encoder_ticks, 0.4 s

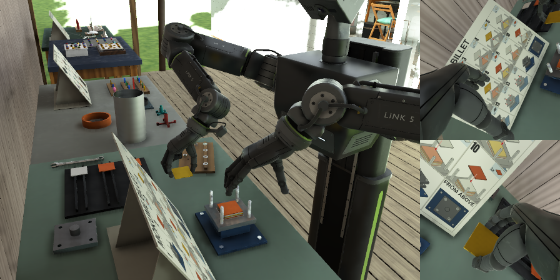R joints 115 42 -122 136 55 -78 112, 438 -141 108, 1 0 -100, 98 -22 1, 47, tips 13 8 105, 20 68 106, 6 67 106, -9 34 52, -18 33 47. L joints 129 67 -114 122 100 -57 15, 458 200 243, 0 0 -100, -77 64 0, 81, tips 13 10 103, 18 -89 104, 3 -90 105, -11 -90 102, -24 -88 86. Torso joints 691. Base. Camera 854 658 619, -49 -76 -42, -84 54 0
3354,2530,656,3594,2669,1163,3327,47,13,8,105,20,68,106,6,67,106,-9,34,52,-18,33,47,3520,2813,756,3433,3189,1394,2213,81,13,10,103,18,-89,104,3,-90,105,-11,-90,102,-24,-88,86,691,0,0,2048

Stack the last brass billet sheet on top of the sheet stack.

3473,2216,655,3551,2839,1211,3538,33,12,12,105,20,68,106,6,64,105,-9,35,52,-18,33,47,3521,2814,756,3433,3190,1394,2213,81,13,10,103,18,-89,104,3,-90,105,-11,-90,102,-24,-88,86,690,0,0,2048
